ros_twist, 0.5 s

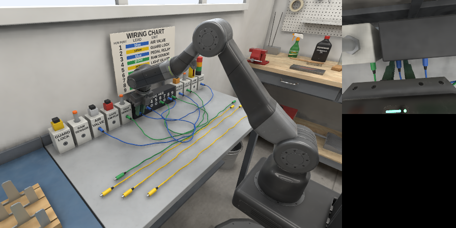R 732 101 48, 26 -1 -97, 0 -100 1, 21. Base. Camera 16 627 556, 59 -63 -51, -72 -69 1

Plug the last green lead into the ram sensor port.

twist: {linear: {x: -0.093, y: 0.076, z: 0.133}, angular: {x: 0.01, y: -0.01, z: 0.43}}
gripper: {position: 0.021}
cmd_vel: {linear: {x: 0.000, y: 0.000}, angular: {z: 0.000}}
